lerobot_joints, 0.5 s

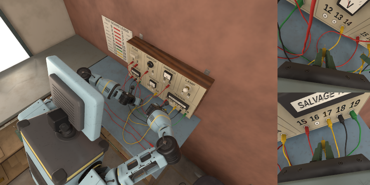R joints 133 27 -126 95 -121 53 -89, 657 -174 101, 65 -6 -76, -10 -99 -1, 12. L joints 118 17 -105 96 50 -66 105, 608 16 98, 66 -9 -75, 13 -97 23, 12. Torso joints 434. Base. Camera 113 -419 1099, 44 40 -81, 68 -74 0
{"right_j1.pos": 132.6, "right_j2.pos": 27.1, "right_j3.pos": -126.1, "right_j4.pos": 95.0, "right_j5.pos": -121.0, "right_j6.pos": 52.9, "right_j7.pos": -88.9, "right_grip.pos": 11, "left_j1.pos": 118.4, "left_j2.pos": 16.9, "left_j3.pos": -105.3, "left_j4.pos": 96.3, "left_j5.pos": 50.3, "left_j6.pos": -66.5, "left_j7.pos": 105.2, "left_grip.pos": 11, "t1.pos": 434.0, "forward.pos": 0.0, "left.pos": 0.0, "turn_left.pos": 0.0}

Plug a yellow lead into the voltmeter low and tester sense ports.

{"right_j1.pos": 130.7, "right_j2.pos": 25.2, "right_j3.pos": -125.9, "right_j4.pos": 85.9, "right_j5.pos": -116.4, "right_j6.pos": 46.2, "right_j7.pos": -100.2, "right_grip.pos": 0, "left_j1.pos": 116.2, "left_j2.pos": 14.1, "left_j3.pos": -104.6, "left_j4.pos": 76.2, "left_j5.pos": 57.1, "left_j6.pos": -50.8, "left_j7.pos": 84.6, "left_grip.pos": 0, "t1.pos": 435.0, "forward.pos": 0.0, "left.pos": 0.0, "turn_left.pos": 0.0}
